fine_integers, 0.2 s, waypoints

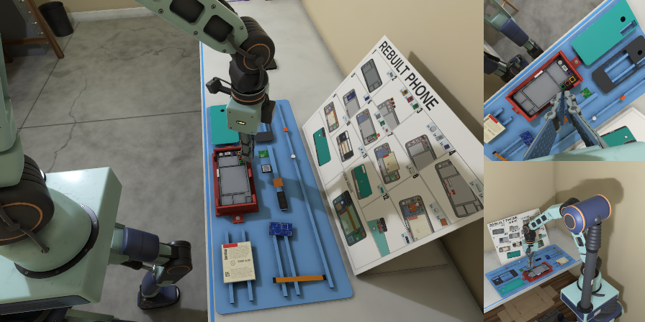R 416 176 66, -1 6 -100, 40 92 5, 3. Camera 369 -263 578, 4 63 -78, 99 -11 -3
41581,17569,6557,-6356,-30536,-860,283

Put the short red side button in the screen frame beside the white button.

39845,16723,6557,-10474,-29131,-1462,0
